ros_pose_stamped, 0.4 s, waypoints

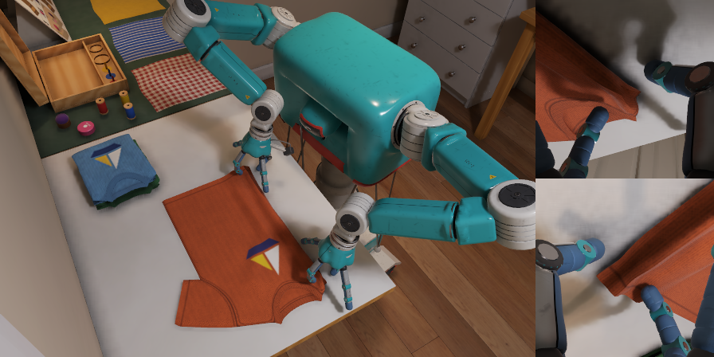R 323 -50 23, 26 -4 -97, 96 -14 26, 44, tips 0 -29 123, 91 0 113, 0 29 123, -96 0 109. L 379 322 23, 25 -4 -97, -95 16 -26, 44, tips 0 29 123, 96 0 109, 0 -29 123, -96 0 109. Base. Camera 803 655 982, -40 -51 -76, -80 61 0
right_pose: {position: {x: 0.3233, y: -0.0502, z: 0.0233}, orientation: {x: 0.751, y: 0.647, z: 0.083, w: 0.101}}
right_gripper: {position: 0.0444}
right_thumb: {thumb_x: 0.0000, thumb_y: -0.0292, thumb_z: 0.1230}
right_index: {index_x: 0.0915, index_y: 0.0000, index_z: 0.1127}
right_middle: {middle_x: 0.0000, middle_y: 0.0286, middle_z: 0.1229}
right_ring: {ring_x: -0.0959, ring_y: 0.0000, ring_z: 0.1088}
left_pose: {position: {x: 0.3788, y: 0.3221, z: 0.0235}, orientation: {x: -0.642, y: 0.755, z: -0.097, w: 0.085}}
left_gripper: {position: 0.0441}
left_thumb: {thumb_x: 0.0000, thumb_y: 0.0288, thumb_z: 0.1234}
left_index: {index_x: 0.0956, index_y: 0.0000, index_z: 0.1086}
left_middle: {middle_x: 0.0000, middle_y: -0.0287, middle_z: 0.1233}
left_ring: {ring_x: -0.0957, ring_y: 0.0000, ring_z: 0.1089}
base: {forward: 0.0000, left: 0.0000, turn_left: 0.000}

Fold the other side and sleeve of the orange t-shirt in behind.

right_pose: {position: {x: 0.3095, y: -0.0483, z: 0.0393}, orientation: {x: 0.756, y: 0.651, z: 0.048, w: 0.058}}
right_gripper: {position: 0.0441}
right_thumb: {thumb_x: 0.0000, thumb_y: -0.0293, thumb_z: 0.1228}
right_index: {index_x: 0.0955, index_y: 0.0000, index_z: 0.1089}
right_middle: {middle_x: 0.0000, middle_y: 0.0285, middle_z: 0.1227}
right_ring: {ring_x: -0.0956, ring_y: 0.0000, ring_z: 0.1090}
left_pose: {position: {x: 0.3650, y: 0.3242, z: 0.0388}, orientation: {x: -0.646, y: 0.760, z: -0.054, w: 0.049}}
left_gripper: {position: 0.0442}
left_thumb: {thumb_x: 0.0000, thumb_y: 0.0290, thumb_z: 0.1231}
left_index: {index_x: 0.0960, index_y: 0.0000, index_z: 0.1081}
left_middle: {middle_x: 0.0000, middle_y: -0.0294, middle_z: 0.1233}
left_ring: {ring_x: -0.0963, ring_y: 0.0000, ring_z: 0.1084}
base: {forward: 0.0002, left: 0.0000, turn_left: 0.000}
